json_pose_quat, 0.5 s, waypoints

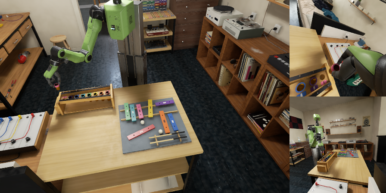R 606 -255 246, -1 0 -100, 95 -33 -1, 14, tips 19 26 124, 15 65 125, 7 46 63, -10 43 56. Base. Camera 1278 668 981, -68 -27 -68, -34 94 -3
{"arm": {"position": [0.606, -0.255, 0.246], "rotation": [0.002, -0.814, -0.581, 0.006], "gripper": 0.014, "thumb": [0.019, 0.026, 0.124], "index": [0.015, 0.065, 0.125], "middle": [0.007, 0.046, 0.063], "ring": [-0.010, 0.043, 0.056]}, "base": [0.000, 0.000, 0.000]}

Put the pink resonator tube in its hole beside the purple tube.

{"arm": {"position": [0.606, -0.255, 0.205], "gripper": 0.000, "thumb": [0.021, 0.065, 0.106], "index": [0.023, 0.027, 0.105], "middle": [0.007, 0.045, 0.064]}}
